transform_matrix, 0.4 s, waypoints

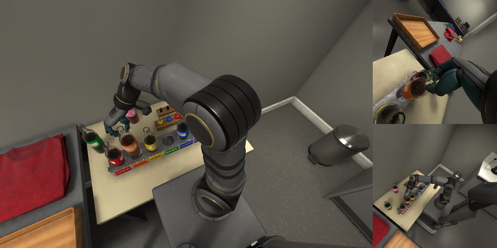R 370 209 249, 0 0 -100, -9 100 0, 18, tips 13 23 104, 18 54 105, 3 55 106. Base. Camera 4 129 733, 51 -24 -83, -43 -90 0
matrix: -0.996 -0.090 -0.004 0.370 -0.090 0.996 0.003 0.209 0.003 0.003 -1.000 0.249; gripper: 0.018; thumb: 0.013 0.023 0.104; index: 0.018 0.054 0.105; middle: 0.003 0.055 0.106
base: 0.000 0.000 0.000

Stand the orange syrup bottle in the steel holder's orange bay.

matrix: -0.996 -0.089 -0.001 0.375 -0.089 0.996 0.002 0.209 0.001 0.002 -1.000 0.244; gripper: 0.003; thumb: 0.014 0.038 0.099; index: 0.017 0.045 0.102; middle: 0.004 0.049 0.104
